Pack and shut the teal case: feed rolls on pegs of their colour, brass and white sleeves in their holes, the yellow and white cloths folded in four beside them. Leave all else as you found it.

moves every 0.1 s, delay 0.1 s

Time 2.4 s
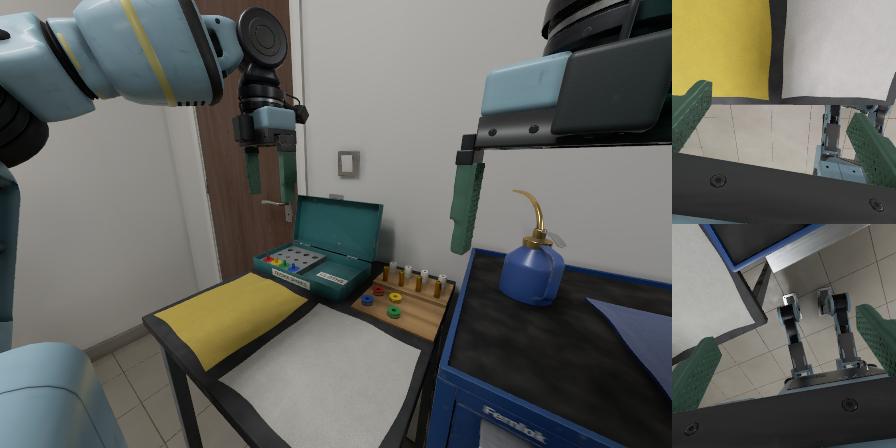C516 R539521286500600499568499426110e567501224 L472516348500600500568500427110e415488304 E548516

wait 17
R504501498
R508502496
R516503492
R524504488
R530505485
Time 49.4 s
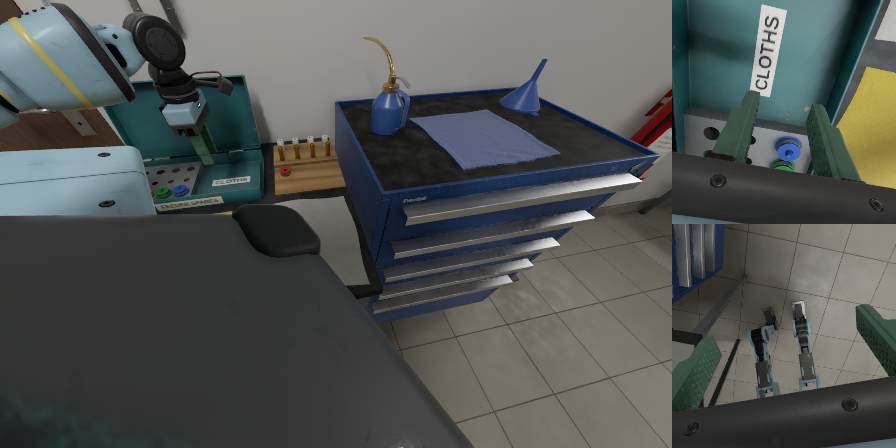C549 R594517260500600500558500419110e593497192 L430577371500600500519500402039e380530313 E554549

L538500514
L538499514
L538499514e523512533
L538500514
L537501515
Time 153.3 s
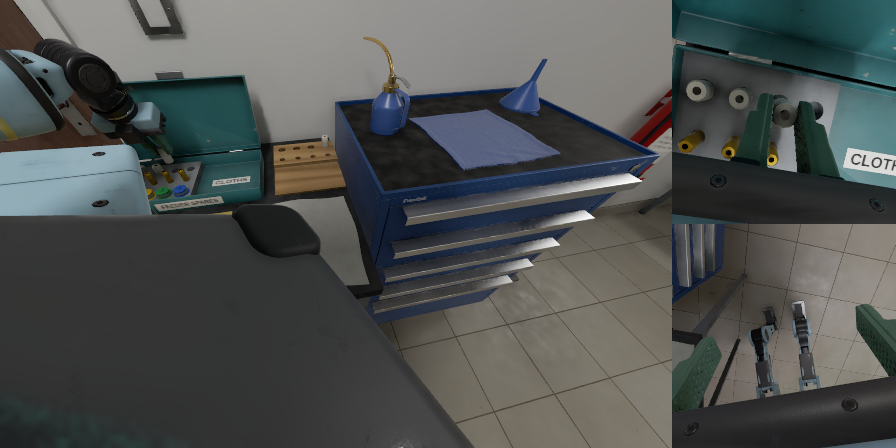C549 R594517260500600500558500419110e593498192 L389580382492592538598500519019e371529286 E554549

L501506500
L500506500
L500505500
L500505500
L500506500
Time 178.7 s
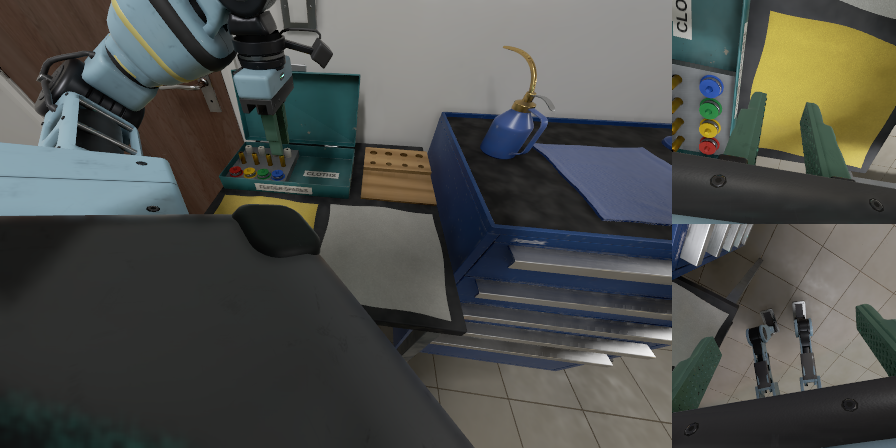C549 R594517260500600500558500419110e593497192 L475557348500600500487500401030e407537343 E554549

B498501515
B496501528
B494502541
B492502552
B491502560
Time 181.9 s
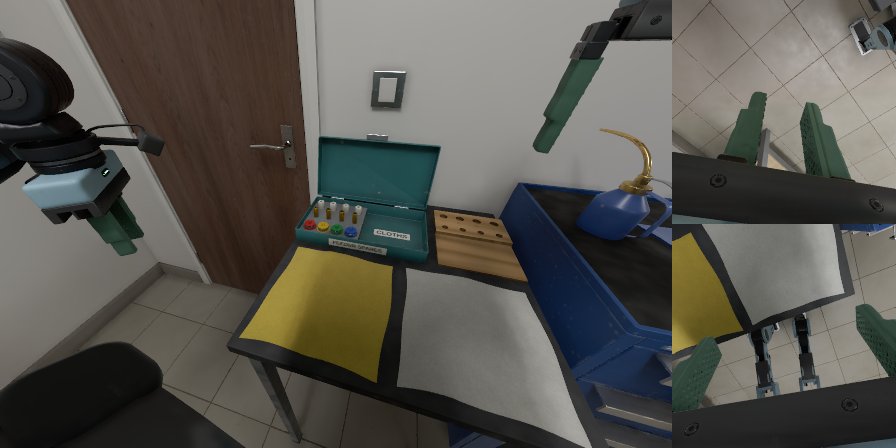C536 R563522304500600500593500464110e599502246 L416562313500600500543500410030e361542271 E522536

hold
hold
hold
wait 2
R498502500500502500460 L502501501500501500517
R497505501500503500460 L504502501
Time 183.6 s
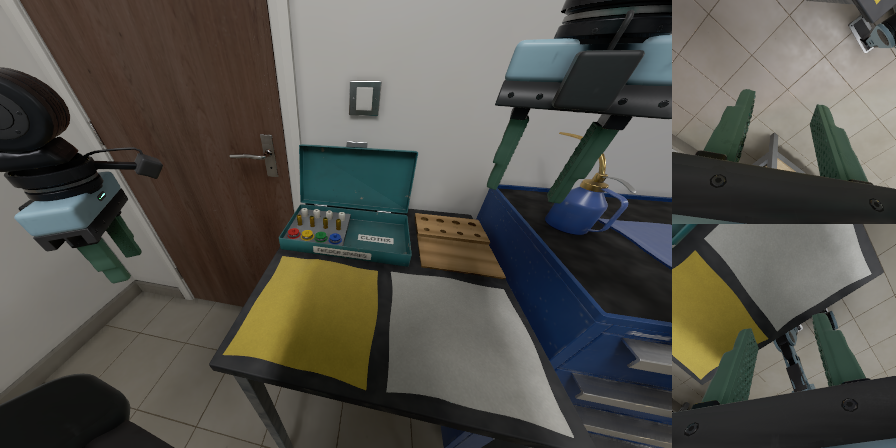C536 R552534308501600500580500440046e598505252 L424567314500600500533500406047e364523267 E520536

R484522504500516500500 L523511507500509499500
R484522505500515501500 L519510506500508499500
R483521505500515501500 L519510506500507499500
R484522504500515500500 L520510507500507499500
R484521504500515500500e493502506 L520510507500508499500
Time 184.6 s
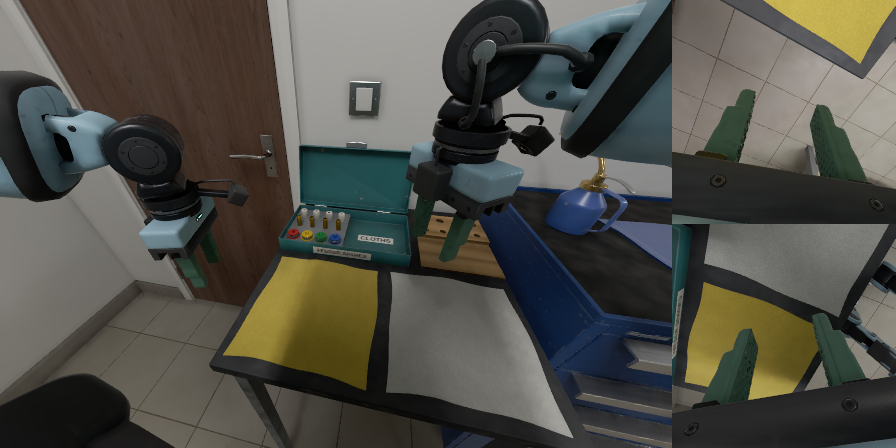C536 R535558312500600500534500406046e590510260 L445578321500600500505500400047e382505282 E520536

R484521505500515500500 L520510506500507500500
R484521504500515501500 L519510506500507499500
R484522504500515501500 L519510506500508499500
R483522504500515500500 L519509506500508500500
R484522505500515500500 L518509506500508500500
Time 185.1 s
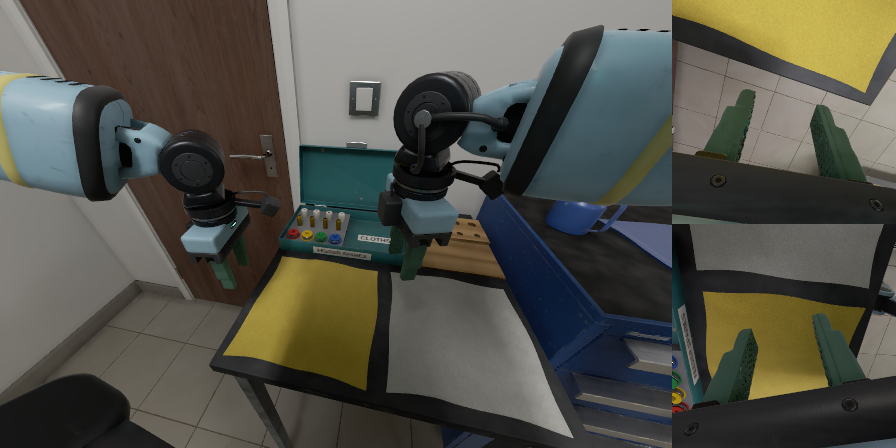C536 R526569315500600500506500400046e584514265 L456583325500600500491500400047e392503291 E520536

R485520505500515500500e487503506 L516510506500507499500
R487518504501516501500 L513511504500506499500
R488520503501513501500 L512512503501505500500
R488526502500508500500 L511516502
R488532503 L509519502500501500500e508510512
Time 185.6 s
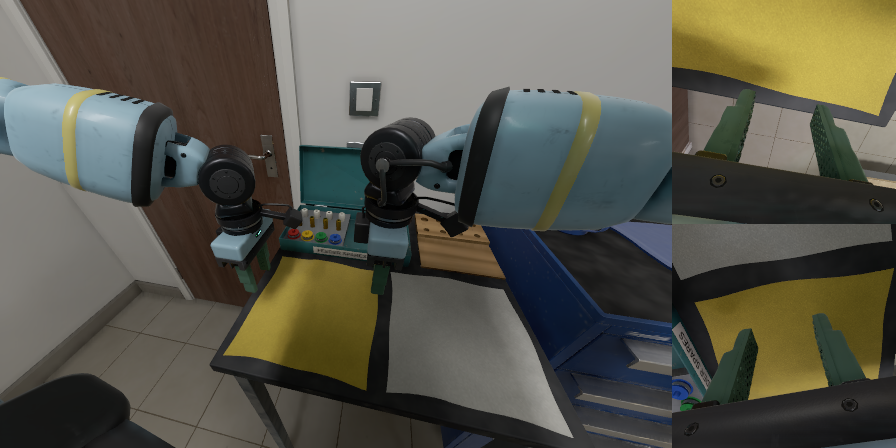C536 R518581317500600500481500402046e578518269 L463590327500600500480500402047e400503297 E520536

R489537503500501500500 L506521501e503515512
R491537502 L504520500500500499500e500517511
R492532501 L504518499e500515509
R494525502 L503514499
R496517501 L502510499
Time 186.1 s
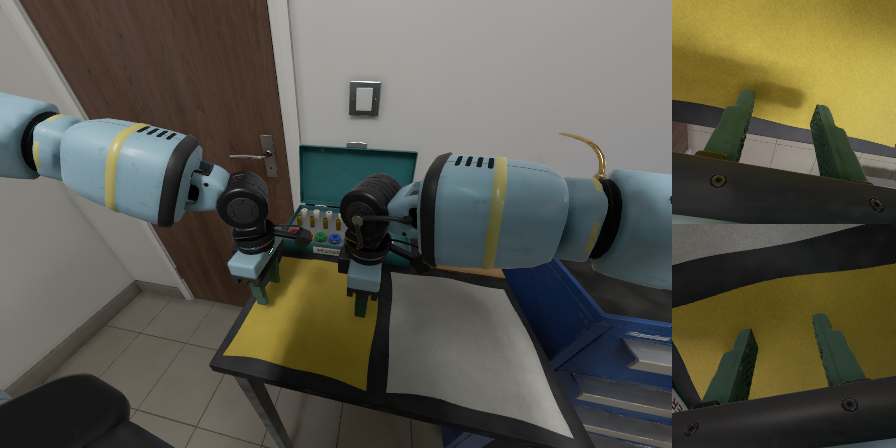C536 R514598317500600500480500402046e574525272 L466599327500600500480500402047e401510302 E520536

R498509500 L501505500
hold
hold
hold
R500500501 L500501500
R500502501 L500502500
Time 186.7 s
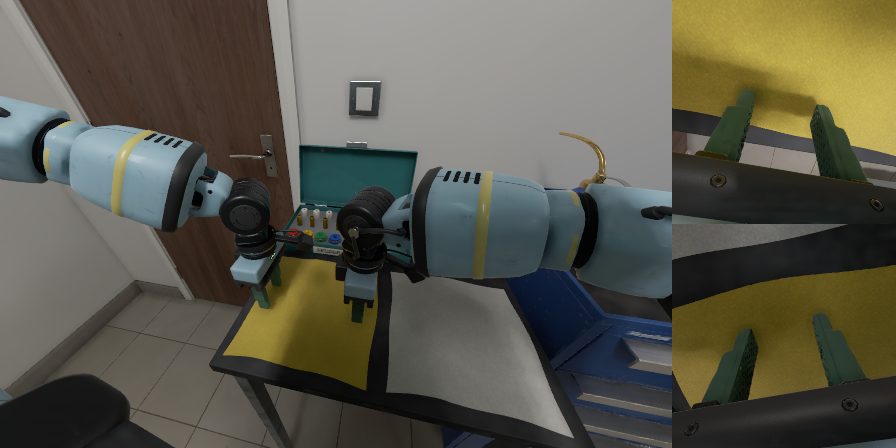C536 R513601317500600500480500402046e573528273 L466601327500600500480500402047e402511303 E520536

R500503500 L500503500
R500503500 L500503500
R500503500 L500503500
R500504500 L500503500
R500504500 L500503500
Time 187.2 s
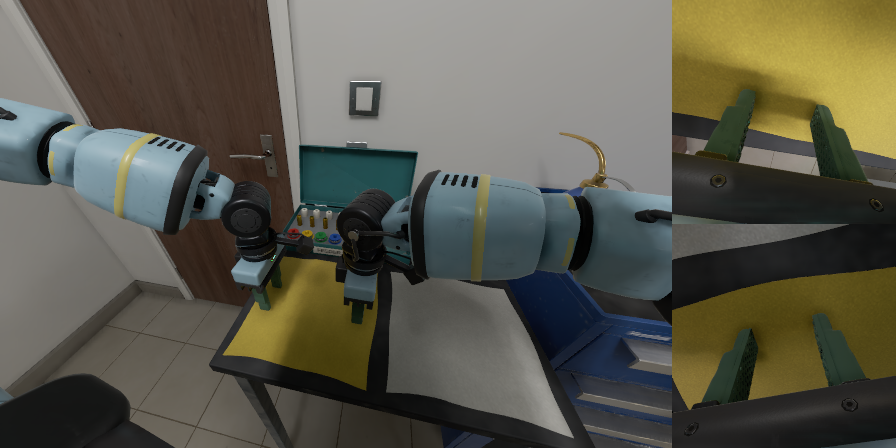C536 R513603318500600500480500402046e573529273 L466603327500600500480500402047e403511303 E520536

R500503500 L500503500
R500503500 L500503500
R500504500 L500503500
R500504500 L500503500
R500503500
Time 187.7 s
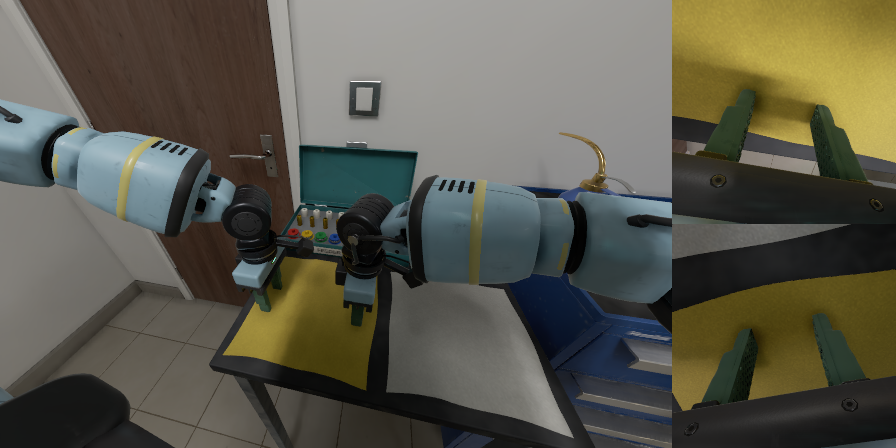C536 R513605318500600500480500402046e573530274 L466604327500600500480500402047e403512304 E520536

R501503500
R501504500
L500504500
hold
R500503500 L500503500
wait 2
R501503500500500500497 L500503500499500500497
hold
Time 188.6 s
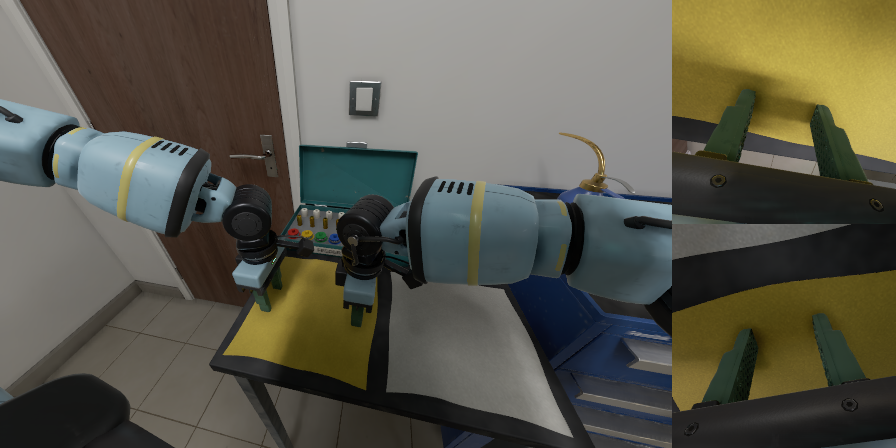C536 R513605318500600499480499402043e573530274 L466604327500600500480500402044e403512304 E520536

R501503501501500500497 L500503500500500500497
hold
R501503501501500500497 L500503499499500500497
hold
R501503502500500500497 L500504500499500500497
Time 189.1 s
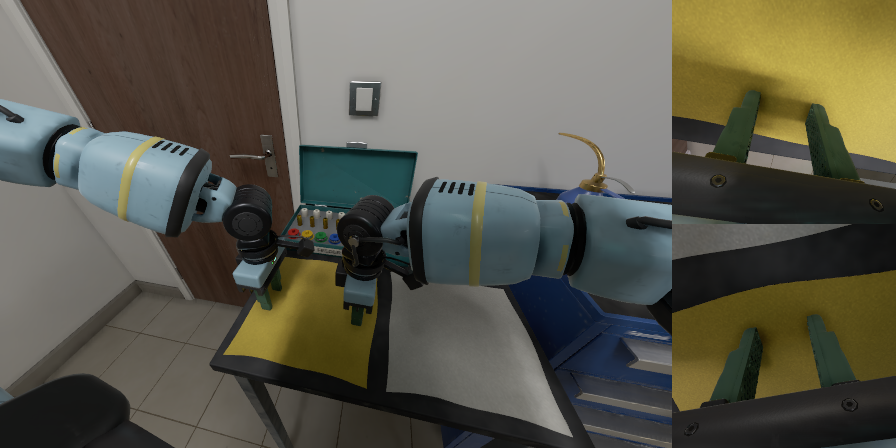C536 R513605317500600500480500402038e573530274 L466604327500600500480500402039e403512304 E520536

hold
R501503502501500499497 L500503500499500500497
hold
R501503502501500500497 L500504499500500500497
hold
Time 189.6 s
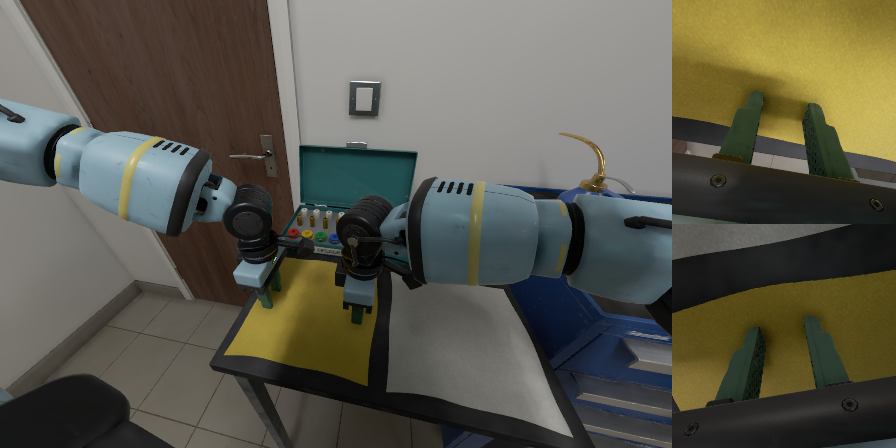C536 R513605317500600500480500402030e573530274 L466604328500600501481501402031e403512304 E520536

R501503502501500500497 L499503499499500500497
hold
R501503502500500500497 L500504500499500500497
hold
R501503502501500500497 L500503500499500500497
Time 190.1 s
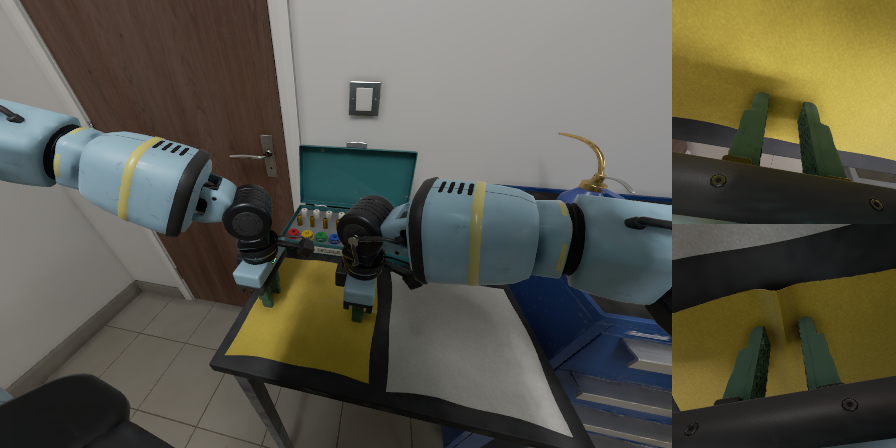C536 R513605317500600499480499402025e573530274 L466604327500600500480500402026e403512304 E520536

hold
R501503501501500500497 L499504500500500500497
hold
R501503502500500499497 L499504499499500500497
hold
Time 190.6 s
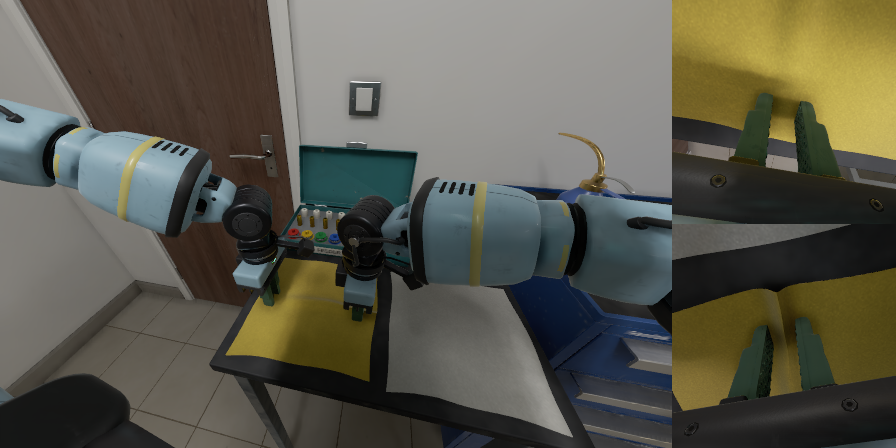C536 R513605317500600500480500402017e573530274 L466604327500600501480501402018e403512304 E520536

R501503502501500500497 L500503500499500500497
hold
R501503502501500500497 L500504500500500500497
hold
R501503502500500500497 L499503500499500500497
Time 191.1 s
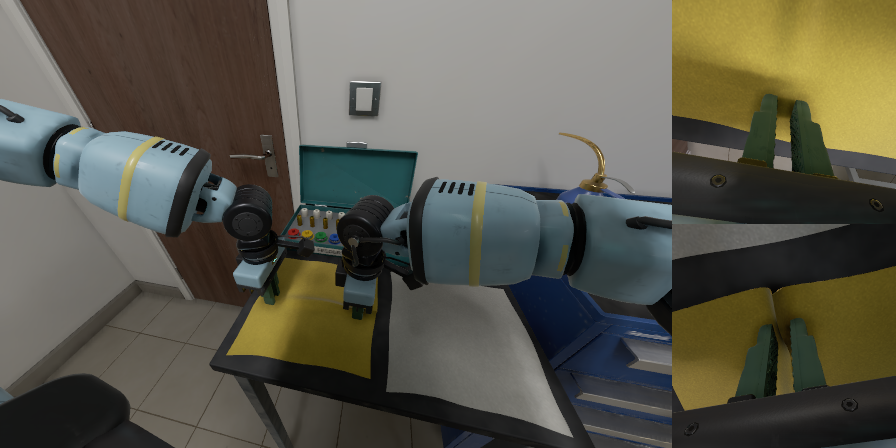C536 R513605317500600500480500402012e573530274 L466604327500600501480501402013e403512304 E520536

hold
R501503502500500500497 L500504501499500500497
hold
R501503501501500499497 L499503500500500500497
hold
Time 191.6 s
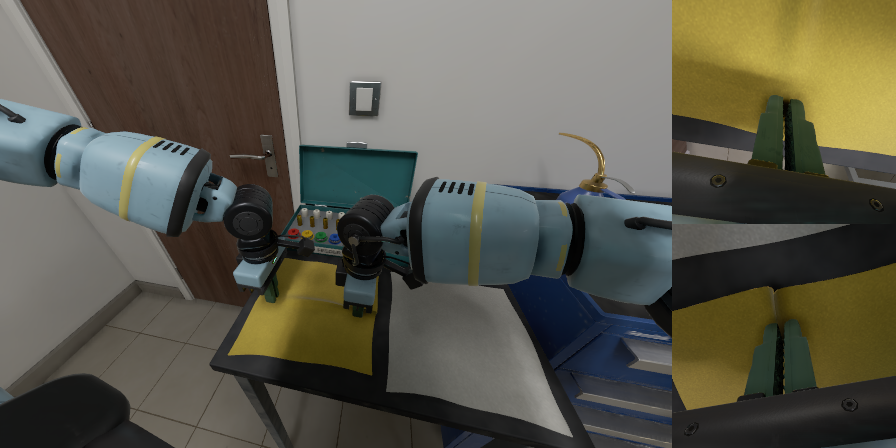C536 R513605318500600499480499402002e573530274 L466604328500600500480500402000e403512304 E520536

L499504499
hold
hold
R501504501500500500508
hold
R501503502 L499503499
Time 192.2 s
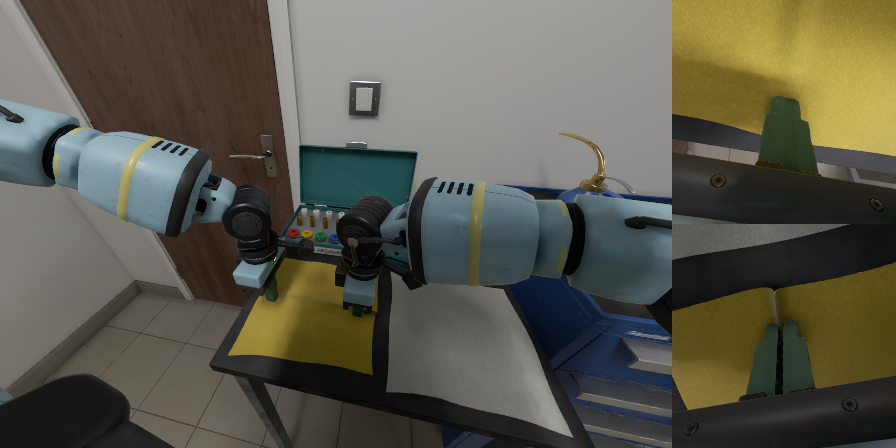C536 R513605317500600500480500402002e573530274 L466604327500600501480501402000e403512304 E520536

hold
L499504499
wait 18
L500499500
L501497500
L502495501
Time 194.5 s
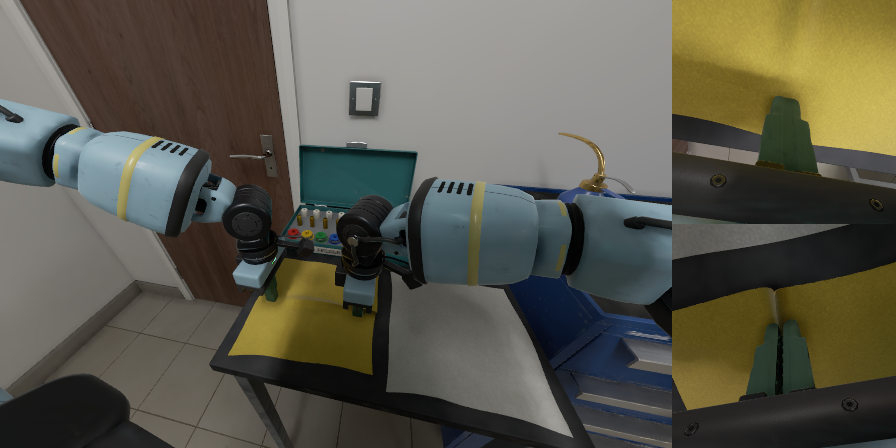C536 R513605317500600499480500402002e573530274 L466604327500600500480500402000e403512304 E520536

L501494501
L501496501
hold
hold
hold
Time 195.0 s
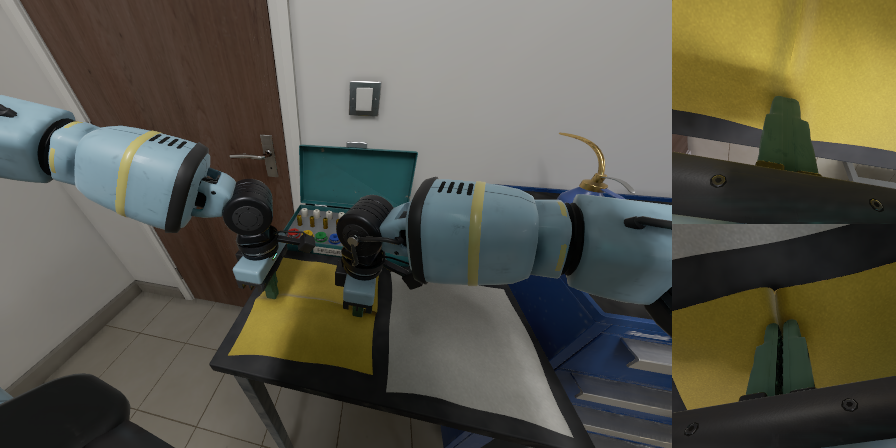C536 R513605317500600499480500402002e573530274 L467602327500600500480500402000e403511304 E520536

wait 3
L500501501
hold
hold
L500500501
L500500501500500500540
L501500501500500500540
L501500501500500500540
L501500500500500500532
hold
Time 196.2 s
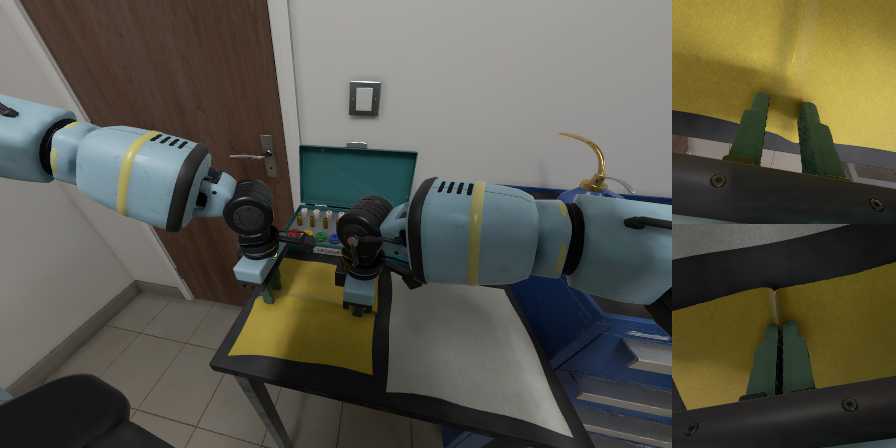C536 R513605317500600499480500402002e573530274 L467601328500600500480500402032e403511304 E520536

hold
L500501501
L501501501
L502500501
hold
L502500501
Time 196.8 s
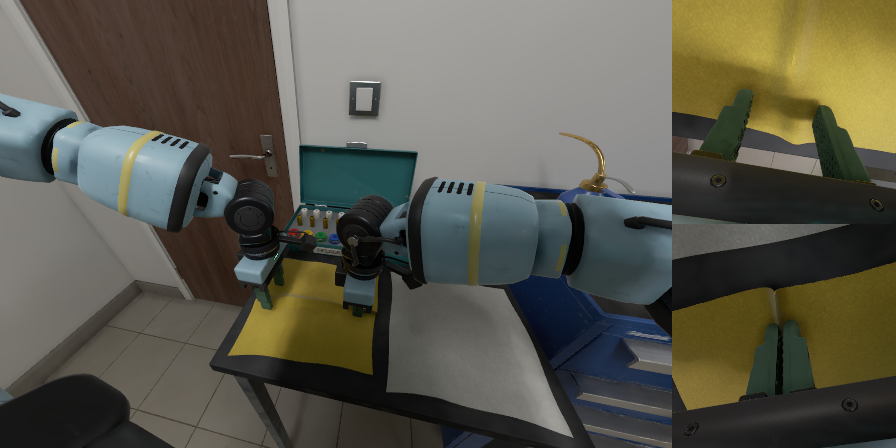C536 R513605317500600499480499402002e573530274 L468601328500600500480500402050e404511304 E520536

hold
hold
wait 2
L500502500
L500504500
L500504501
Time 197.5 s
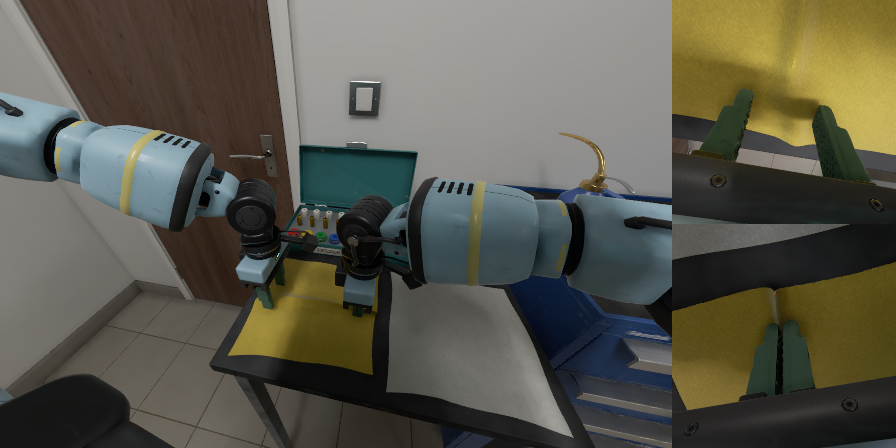C536 R513605317500600499480500402002e573530274 L468602328500600500480500402050e404511304 E520536

L500504501
L500504501
L500504500
L500503500
L500503500
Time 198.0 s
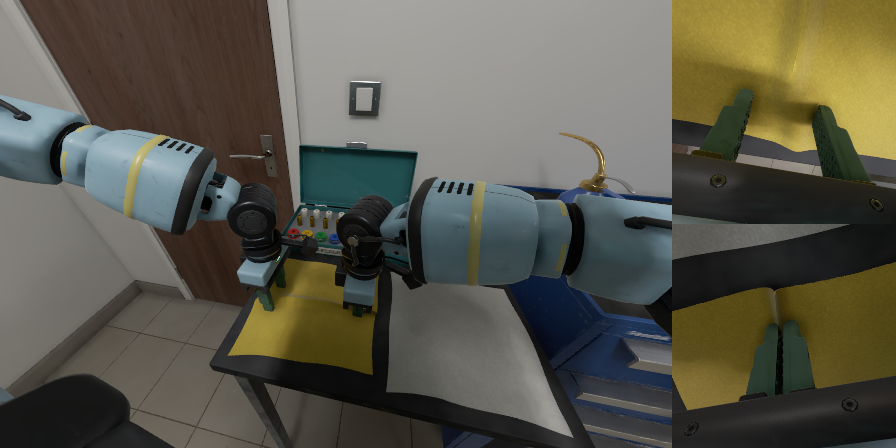C536 R513605317500600499480499402002e573530274 L468604328500600500480500402050e405511305 E520536

L500504501
L500505501
hold
L500504501
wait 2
L500504501499500500497
hold
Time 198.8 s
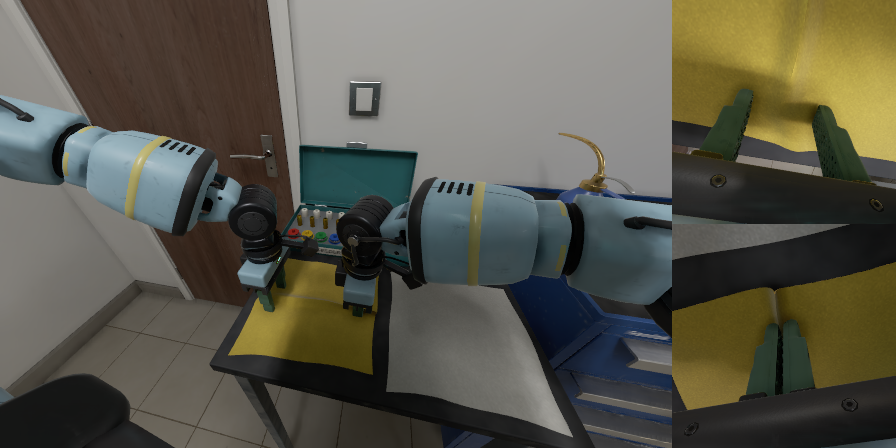C536 R513605318500600500480500402002e573530274 L468604328500600501480501402050e405511305 E520536

L500503500499500500497
hold
L500504499499500500497
hold
L499503499499500500497
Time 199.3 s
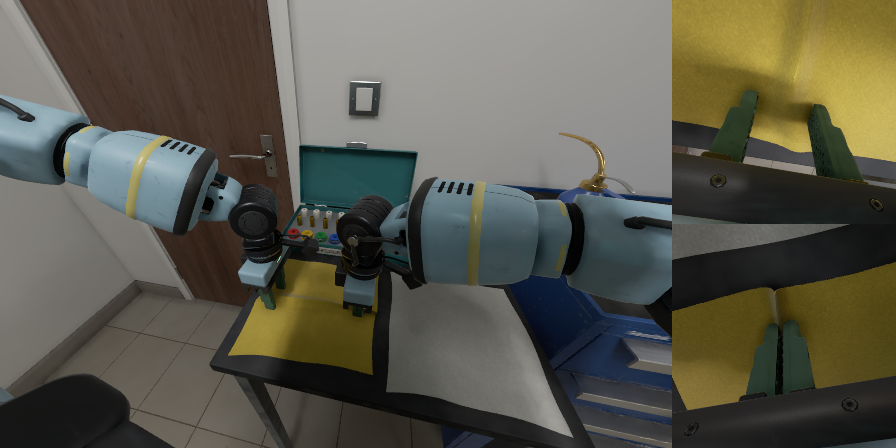C536 R513605318500600500480500402002e573530274 L468604328500600501481501402042e405511305 E520536

hold
L499504500499500500497
hold
L499504499499500500497
hold
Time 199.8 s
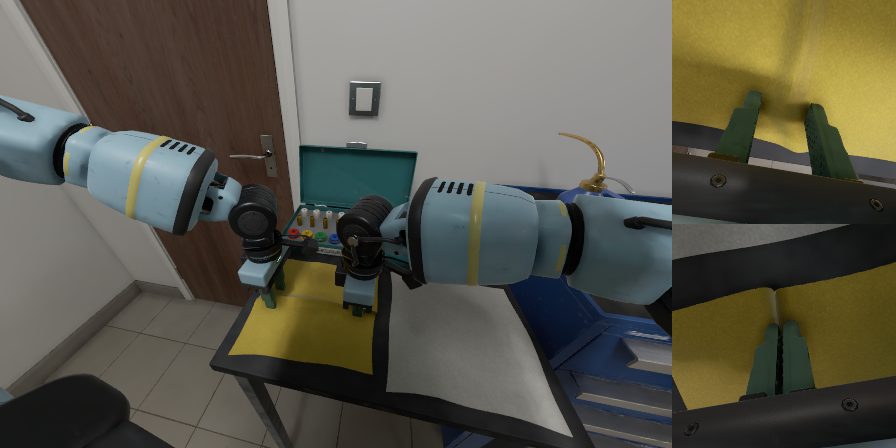C536 R513605318500600500480500402002e573530274 L468604328500600501480501402035e405511305 E520536

L499504499499500500497
hold
L499503499499500500497
hold
L499504500499500500497
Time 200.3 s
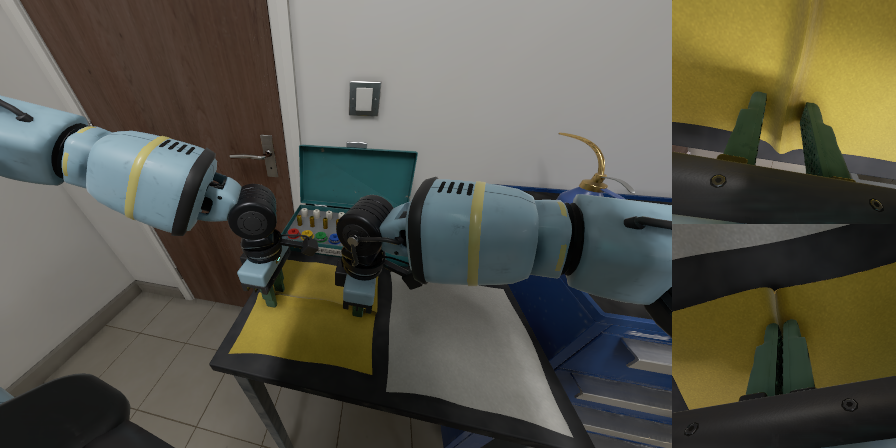C536 R513605318500600500480500402002e573530274 L468604328500600500480500402030e405512305 E520536

hold
L499504500499500500497
hold
L499504499500500501497
hold
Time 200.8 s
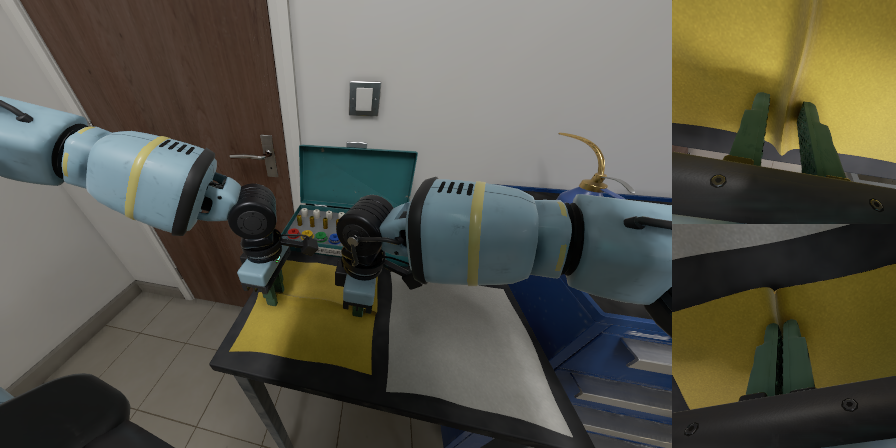C536 R513605318500600500480500402002e573530274 L468604328500600501480501402022e405511305 E520536

L499503499499500500497
hold
L500504501499500500497
hold
L500504500500500500497
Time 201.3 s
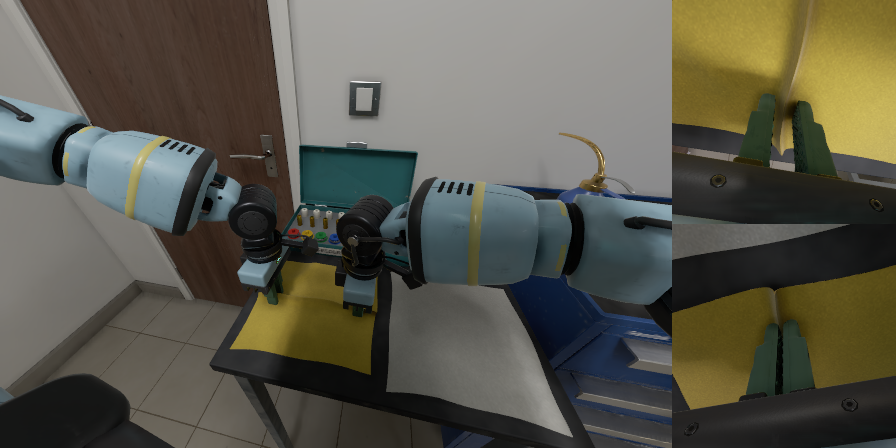C536 R513605318500600500480500402002e573530274 L468604328500600500480500402016e405512305 E520536

hold
L499503499499500500497
hold
L500504500499499500497
hold
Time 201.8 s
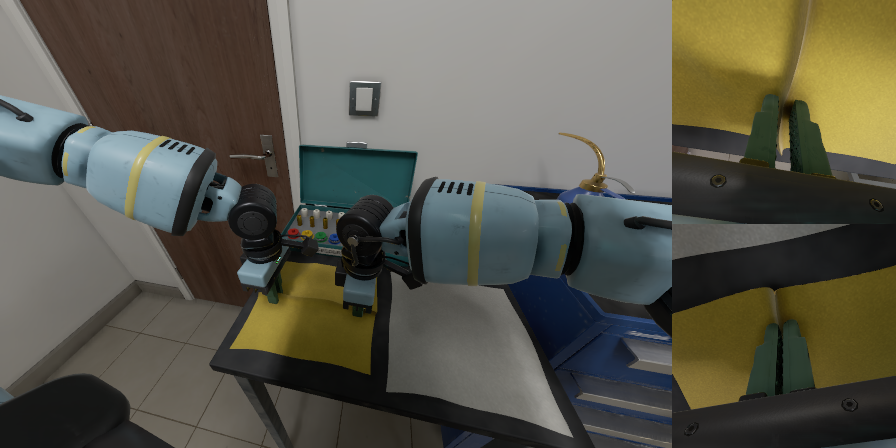C536 R513605318500600500480500402002e573530274 L468604328500600500480500402007e405511305 E520536

L499504500500500500497
L499503500
hold
L499504500499500500500
hold
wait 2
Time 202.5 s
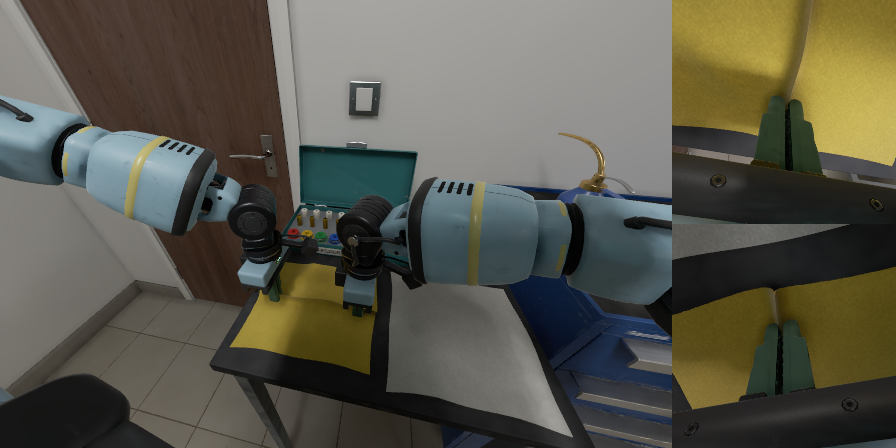C536 R513605318500600500480500402002e573530274 L468604328500600500481501402002e405511305 E520536

hold
hold
hold
hold
L499503500
hold
L499504500
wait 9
L499503500
hold
hold
R501502501501500500504 L499502500499500500497
R501499502 L499499500e496506501
R501495502 L500495501e493506500
R500490501 L500490501500500500504e494504499
R500485500 L500485501e495499497
R500483501 L500483501
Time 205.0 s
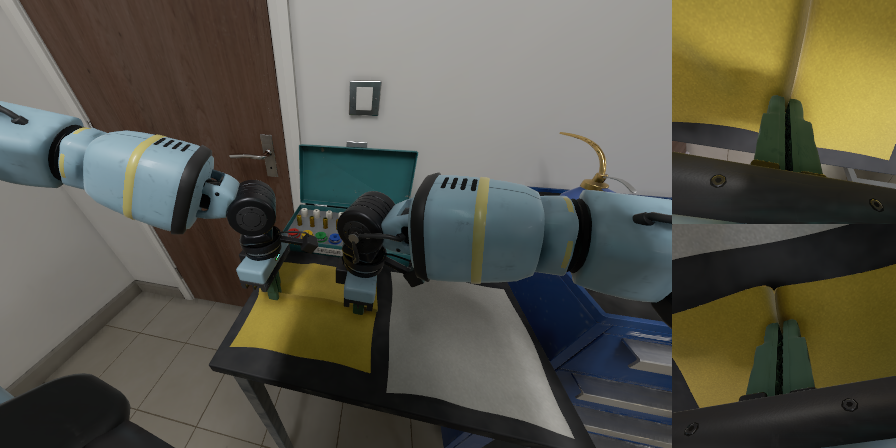C536 R513603318500600500480500402002e573529273 L468602328500600500481500402002e403513304 E520536

R500483501 L501483501
R501484501 L500484501
R501484502 L500484502
R500483502 L500484503
R500483503 L501484504
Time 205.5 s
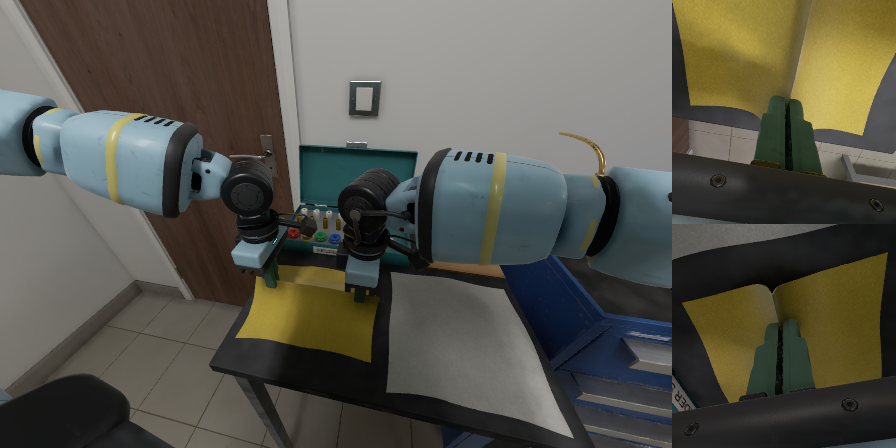C536 R513594318500600500480500402002e573525272 L468593328500600500481500402002e401510302 E520536

R501484505 L501484505
R502485506 L501485506
R501485507 L501485507
R501486508 L502486508
R502486509 L502486509
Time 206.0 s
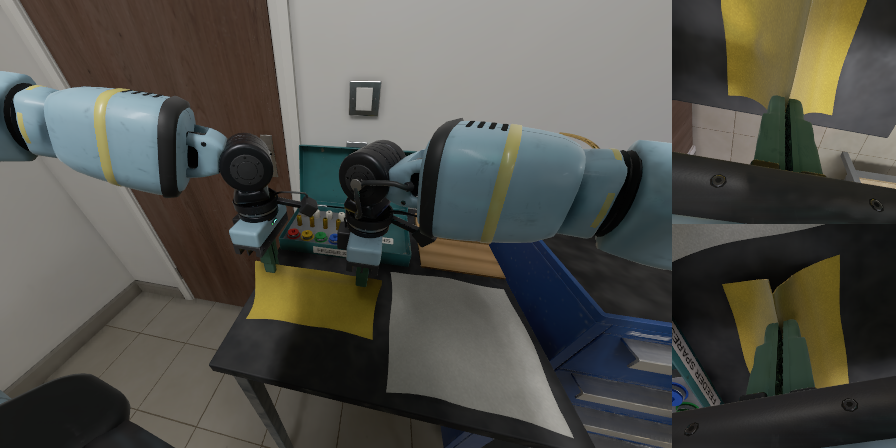C536 R514585321500600500480500402002e572522271 L469584331500600499481500402002e401508301 E520536

R503487510 L502487511
R502488511 L502488511
R502489511 L503489511
R502489511 L503489512
R503490510 L502490511
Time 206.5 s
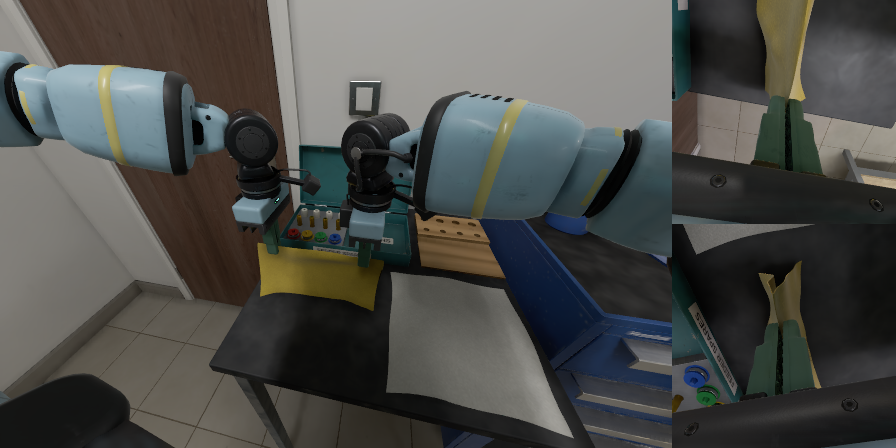C536 R515578327500600500480500402002e569520272 L470577337500600499481499402002e404506301 E520536

R502491509 L502491509501500500500
R501493507 L501494506
R501496504 L501496504
hold
L500500501
